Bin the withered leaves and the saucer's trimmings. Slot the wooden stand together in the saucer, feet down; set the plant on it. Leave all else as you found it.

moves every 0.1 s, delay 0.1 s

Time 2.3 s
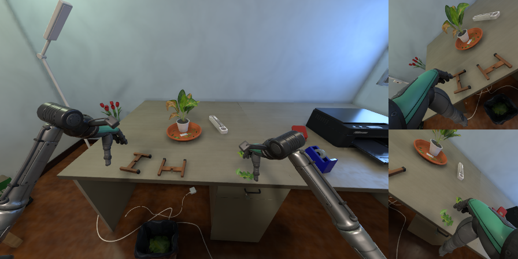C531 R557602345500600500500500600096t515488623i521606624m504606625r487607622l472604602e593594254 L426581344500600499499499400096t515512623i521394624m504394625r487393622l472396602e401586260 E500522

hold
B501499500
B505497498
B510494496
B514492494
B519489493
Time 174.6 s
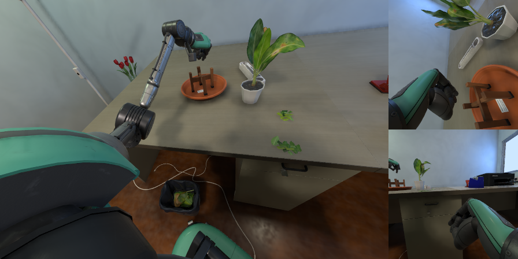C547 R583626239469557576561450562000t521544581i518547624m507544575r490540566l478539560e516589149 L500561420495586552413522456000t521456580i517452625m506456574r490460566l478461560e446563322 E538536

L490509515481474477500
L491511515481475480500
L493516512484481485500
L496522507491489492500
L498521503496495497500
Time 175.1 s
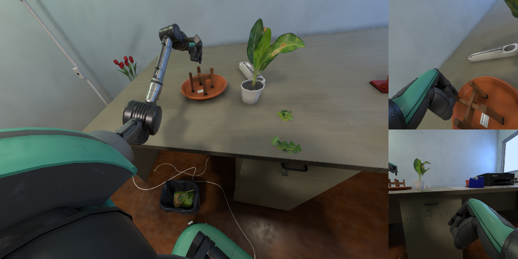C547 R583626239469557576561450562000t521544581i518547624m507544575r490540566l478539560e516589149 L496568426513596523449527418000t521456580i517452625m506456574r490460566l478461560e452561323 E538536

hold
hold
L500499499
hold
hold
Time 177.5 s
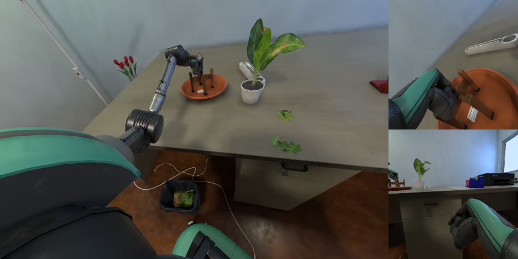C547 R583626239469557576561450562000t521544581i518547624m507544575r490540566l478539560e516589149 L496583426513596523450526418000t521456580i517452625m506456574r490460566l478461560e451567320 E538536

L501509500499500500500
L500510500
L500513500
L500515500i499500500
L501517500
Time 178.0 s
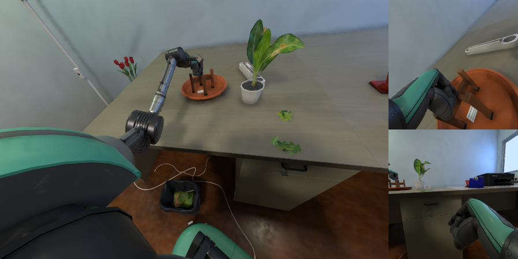C547 R583626240470557576561450562000t521544581i518547624m507544575r490540566l478539560e516589150 L496584426515596523450528418000t521456580i517452625m506456574r490460566l478461560e451568320 E538536

L500520501i500501500
L500522501
L500525501
L501526501497500502500
L501525501
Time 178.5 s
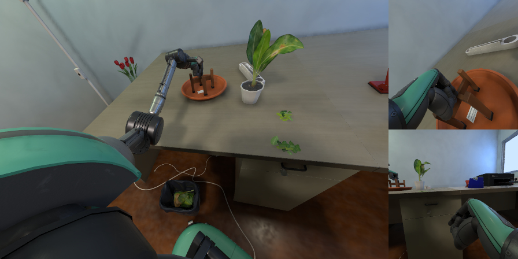C547 R583627240470557577561450561000t521544581i518547624m507544575r490540566l478539560e516589150 L496584427516596525450529418000t521456580i517452625m506456574r490460566l478461560e451569321 E538536

R500501503 L500504504499500500500
Li500502499
hold
Li500501500
Li500501500
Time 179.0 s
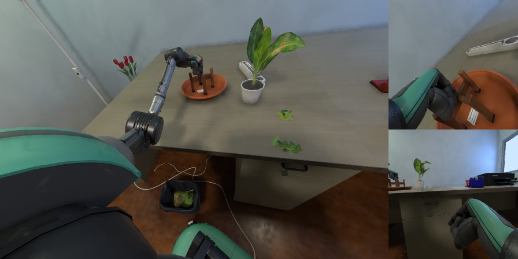C547 R583626239469557576561450562000t521544581i518547624m507544575r490540566l478539560e516589149 L496583426516595525451530418000t521456580i518454624m506456574r490460566l478461560e450568319 E538536

hold
L500496500i499499500
L500478500
L499468500
L499478499i500498501
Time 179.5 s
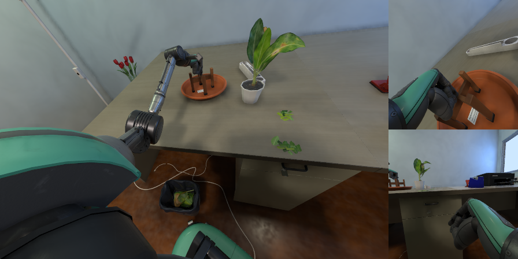C547 R583626239469557576561450562000t521544581i518547624m507544575r490540566l478539560e516589149 L496578426516596524451529418000t521456580i518455624m506456574r490460566l478461560e451565321 E538536

Li500498501
hold
Li500499500
hold
hold
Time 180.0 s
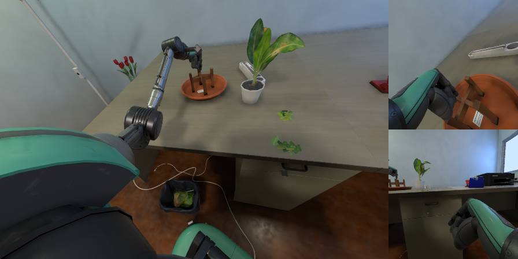C547 R583626239469557576561450562000t521544581i518547624m507544575r490540566l478539560e516589149 L496575426516596524451529418000t521456580i518453624m506456574r490460566l478461560e451565321 E538536

Li499500500
Li500501500
hold
Li500499500
hold
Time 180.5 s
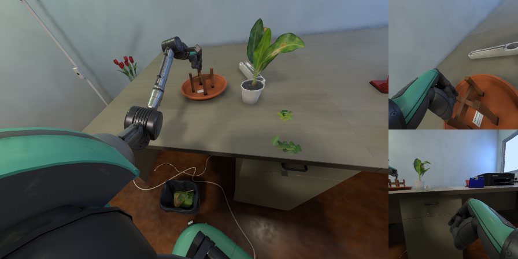C547 R583626239469557576561450562000t521544581i518547624m507544575r490540566l478539560e516589149 L496575426516596524451529418000t521456580i518454624m506456574r490460566l478461560e451565321 E538536

hold
L500486500
L500472498500500499500
L500464486496497494500
L501470471491494488500
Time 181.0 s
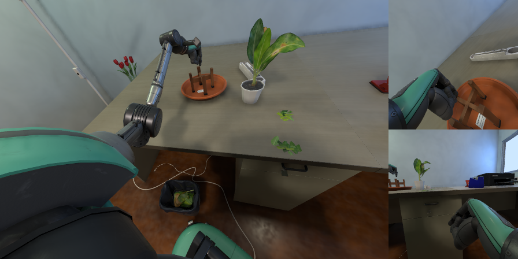C547 R583626239469557576561450562000t521544581i518547624m507544575r490540566l478539560e516589149 L496566424519596523453529417000t521456580i517452624m506456574r490460566l478461560e451563322 E538536

L502486456487492481500
L505505447484489475500
L513517445484486473500
L521521449485484473500
L531524454488481473500
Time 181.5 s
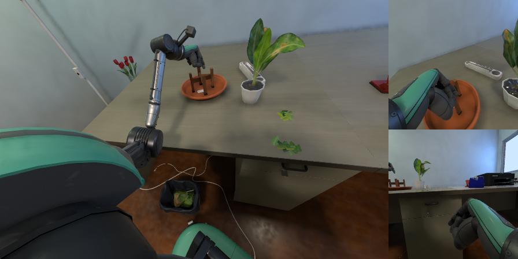C547 R583626239469557576561450562000t521544581i518547624m507544575r490540566l478539560e516589149 L503566398554584509484520403000t521456580i517452624m506456574r490460566l478461560e449583308 E538536

L537526459490478474500
L540527462491478475500e518535447
L540526465492479476500e503526453
L533521472494483481500e498517465
L523514480496488487500e501510476
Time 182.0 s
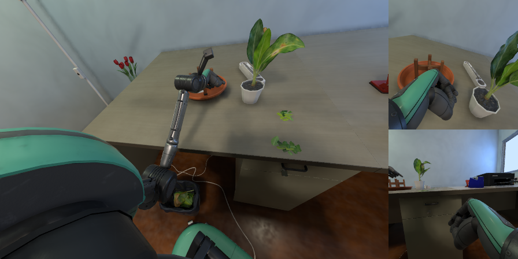C547 R583627239469557576561450562000t521544581i518547624m507544575r490540566l478539560e516589149 L523578380578558524527504404000t521456580i517452624m506456574r490460566l478461560e456600284 E538536

L512507489498494493500e501505487
hold
L501501500
R500499500
L500500500i500502500
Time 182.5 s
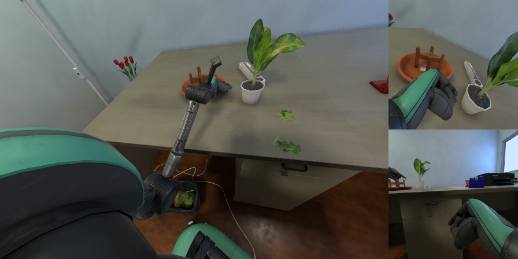C547 R583626239469557576561450562000t521544581i518547624m507544575r490540566l478539560e516589149 L526580378580553528533500405000t521456580i517452624m506456574r490460566l478461560e456601280 E538536

Lt499500510i499489503m500499505r500500501
Lt496513532i498461503m499490522r499498515l500501506
Lt496541540i501434492m498455539r497475542l499493529
Lt496570520i505434480m498424529r496438545l495458544
Lt497565495i505459481m499427507r498414518l493419520
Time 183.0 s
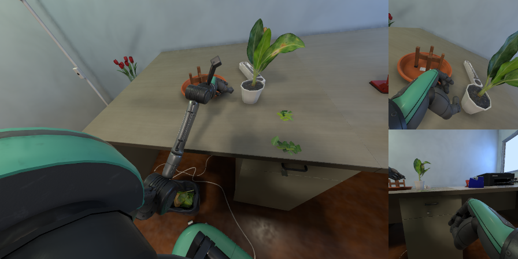C547 R583626239469557576561450562000t521544581i518547624m507544575r490540566l478539560e516589149 L526580378580553528532500405080t517496623i518388619m504412616r487434610l477452593e456601280 E538536

Li503482488m500457493r500436495l494427495
Lt499515488
Lr501492495
L502500501t500498502i501504503m500503503r500503503l501504503
L512504505t500491507i501510508m500509507r500510508l501505505e496497509
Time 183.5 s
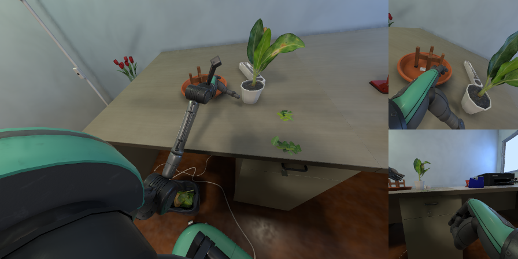C547 R583626239469557576561450562000t521544581i518547624m507544575r490540566l478539560e516589149 L526580378580553528532500405096t515535607i521371608m504370609r487371606l471381590e456601281 E538536

L522510509t500488509i500512509m500512509r500511509e493493518
L528513512t500494505i500501500m500501500r500504503l501500500e498492519
L530513513500500499500t500494504i500503501m500501500r500503502l500501501e510492515
L530512512t500503498i500503502m500504503l500502502e515493512
L529511511t500501499i500502503m500504504e512491515
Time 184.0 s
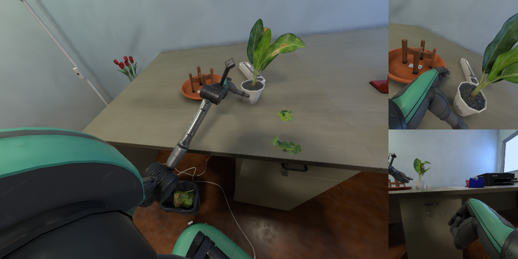C547 R583626239470557576561450562000t521544581i518547624m507544575r490540566l478539560e516589149 L540586384580553528532500405096t515524616i521381615m504379616r487381614l472384594e458597289 E538536

L527510510t500499500i500502502m500503503e512491513
L525508509t500497502i499500500m500501500e515492510
L523507507t500491504i500506503m500504502e513492510
L520507506t500500501i500501500m500501500e508492512
L511504504t500497501i500502501m500501500e503494508
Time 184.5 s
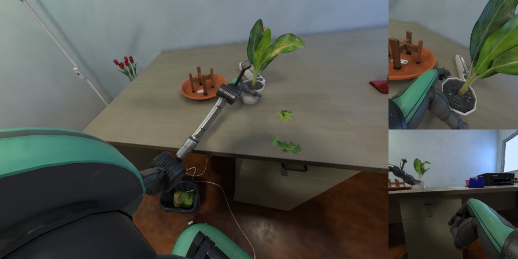C547 R583627239469557576561450562000t521544581i518547624m507544575r490540566l478539560e516589149 L553591388580553528533500405096t515520618i521386618m504384619r487382615l472386595e464593295 E538536

Lt500503498i500498499m500499499
L500499500t500502499m500499500
Lt500503499
hold
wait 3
L502499498t500495503i500504503m500505503r500505503l500505504
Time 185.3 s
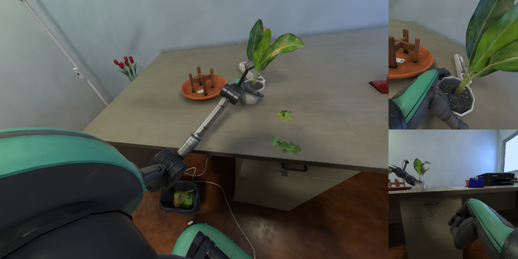C547 R583627239469557576561450562000t521544581i518547624m507544575r490540566l478539560e516589149 L554592389580553528533500405096t515523617i521384618m504383619r487382615l472386595e464592296 E538536

L504498496
Li500505503m500505503r500504503l500505503
Li500506503m500505503r500504503l500504503
Lt500499500i500503502r500504503
Lt500496502i500499499
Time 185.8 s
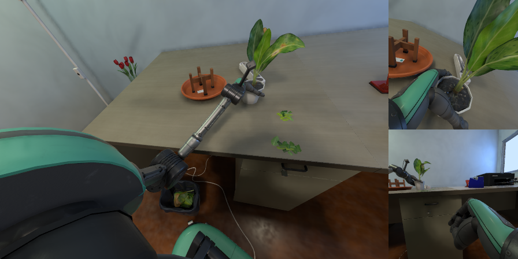C547 R583627239469557576561450562000t521544581i518547624m507544575r490540566l478539560e516589149 L555591388580553528533500405096t515518620i521390622m504391624r488389620l472393600e465592296 E538536

L501500500t500493502i500502500m500500499r500505502l500503502
Lt499499500i500505502m500506501r500506501l500503502
Lt499504499i501511504m500512502r500511502l499507504
Lt499500501i500505502m499512501r498512502l497510505
Lt501489504i500508503m499512501r496512502l497510505
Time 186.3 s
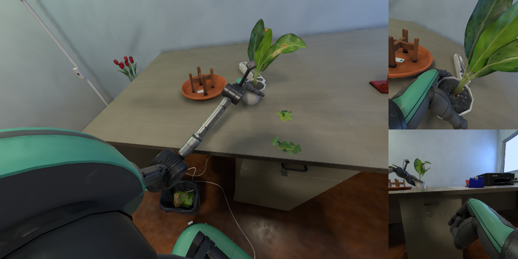C547 R583627239469557576561450562000t521544581i518547624m507544575r490540566l478539560e516589149 L555591388580553528533500405096t514519620i522395624m504402625r487402623l470401605e465592296 E538536

Lt502484504i500512503m500510501r496512501l498510504
Lt502484504m500509501r498512500l498511503
L500500500t501487503m500511500r500512500l498511503
Lt499490502i500512502m500511499r500512500l499511502
Lt497489502i501509502l500511501
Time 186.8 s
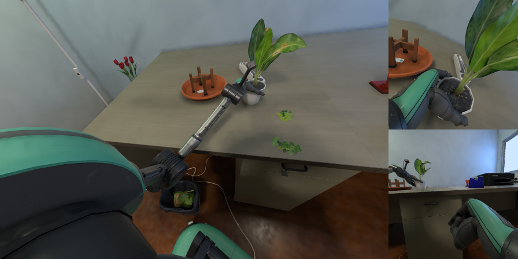C547 R583627239469557576561450562000t521544581i518547624m507544575r490540566l478539560e516589149 L556591388580553528533500405094t517512623i522398624m503407626r483412624l466419611e465592296 E538536

Lt496489502r501511500l500511501
Lt495492502i501507502l501511500
hold
hold
L500487500
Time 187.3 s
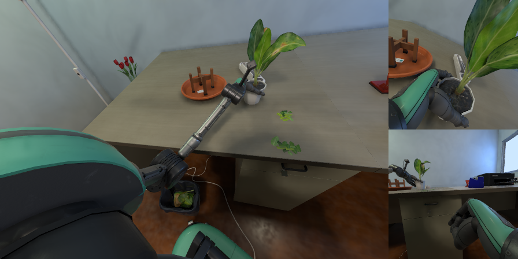C547 R583627239469557576561450562000t521544581i518547624m507544575r490540566l478539560e516589149 L556591388580553528533500405096t517515622i522398624m503408626r482414624l464428611e465592296 E538536

L499473500
L500458500500500500500
L499453500
L495451503
L489455507e501486517
